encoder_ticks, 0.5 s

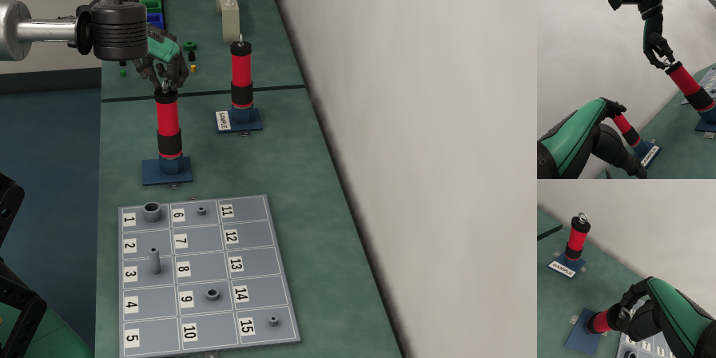R joints 98 53 -109 120 51 -89 112, 455 -216 227, -1 0 -100, 76 -65 -1, 21, tips 15 28 124, 24 64 125, 7 65 126, -10 41 65, -22 40 59. L joints 30 6 -16 63 95 -57 -87, 571 -13 156, 26 -66 -70, -26 65 -71, 96, tips 15 12 123, 21 -106 124, 4 -106 125, -12 -107 122, -28 -104 102. Torso joints 344. Base. Camera -525 -1660 1184, 54 61 -58, 75 -67 0
3160,2654,802,3416,2627,1036,3328,21,15,28,124,24,64,125,7,65,126,-10,41,65,-22,40,59,2393,2121,1865,2761,3128,1397,1060,96,15,12,123,21,-106,124,4,-106,125,-12,-107,122,-28,-104,102,344,0,0,2048

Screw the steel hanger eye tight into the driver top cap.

3184,2862,771,3453,2689,1485,2620,37,15,21,124,24,72,125,7,73,126,-10,40,65,-21,39,60,2393,2120,1866,2757,3129,1397,1058,96,15,12,123,21,-106,124,4,-106,125,-12,-107,122,-28,-104,102,345,0,0,2048
